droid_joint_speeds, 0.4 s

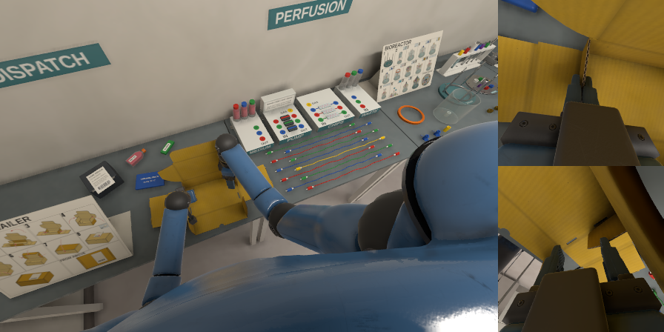R joints -15 18 79 1 -102 -47, 507 -97 865, -10 -1 -99, 88 -47 -9, 59. L joints -17 -1 90 -9 -61 20, 519 113 819, 49 0 -87, 0 -100 0, 6. Torso joints 758. Base. Camera 92 -23 1668, 49 -17 -86, -33 -94 0

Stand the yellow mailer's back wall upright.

[0.00, 0.00, 0.00, 0.00, 0.00, 0.00, 0.36, 0.00, 0.00, 0.00, 0.00, 0.00, 0.01, 0.55, 0.000, 0.000, 0.000, 0.000]
